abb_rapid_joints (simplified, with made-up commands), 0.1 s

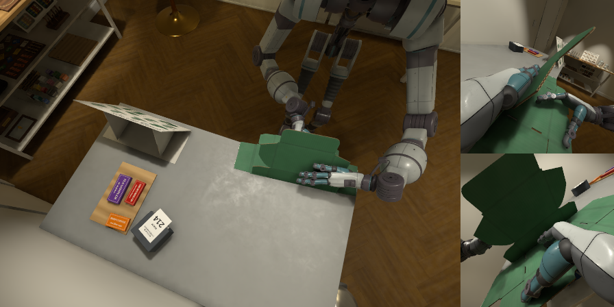R joints 17 22 -33 124 -28 -30 113, 579 38 869, 51 81 -29, 86 -49 15, 119, tips 23 -13 152, 30 130 154, 5 130 155. L joints 53 32 -23 95 97 -82 -2, 636 91 926, -55 -54 -63, -67 74 -6, 35, tips 73 -128 92, 38 -177 119, 6 -189 126. Torso joints 466. Base. Camera 1076 -120 1893, -34 -18 -93, -36 93 -5
T_ROB_R: MoveAbsJ [16.5,21.6,-33.3,124.1,-28.0,-30.0,113.1], v10, fine, tool0;
T_ROB_R: g_MoveTo 119.0;
T_ROB_R: Set_thumb [23.2,-13.5,152.1];
T_ROB_R: Set_index [29.9,129.7,153.6];
T_ROB_R: Set_middle [4.6,130.4,154.6];
T_ROB_L: MoveAbsJ [53.2,32.0,-22.7,95.4,96.6,-81.7,-1.6], v10, fine, tool0;
T_ROB_L: g_MoveTo 35.0;
T_ROB_L: Set_thumb [72.7,-128.0,91.8];
T_ROB_L: Set_index [37.5,-177.4,119.5];
T_ROB_L: Set_middle [6.3,-189.4,125.6];
Set_torso [465.6];
Set_base [0.0,0.0,0.0];

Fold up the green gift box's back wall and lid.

T_ROB_R: MoveAbsJ [16.8,21.7,-33.7,124.0,-26.7,-31.5,113.2], v60, fine, tool0;
T_ROB_R: Set_thumb [20.2,-14.5,152.1];
T_ROB_R: Set_index [30.0,129.5,153.6];
T_ROB_R: Set_middle [-2.9,127.3,155.0];
T_ROB_L: MoveAbsJ [51.7,33.0,-24.1,97.1,93.8,-81.4,-2.7], v200, fine, tool0;
T_ROB_L: g_MoveTo 34.8;
T_ROB_L: Set_thumb [72.3,-127.8,92.3];
T_ROB_L: Set_index [37.6,-177.4,119.5];
T_ROB_L: Set_middle [6.3,-189.1,125.9];
Set_base [-0.1,0.0,0.0];
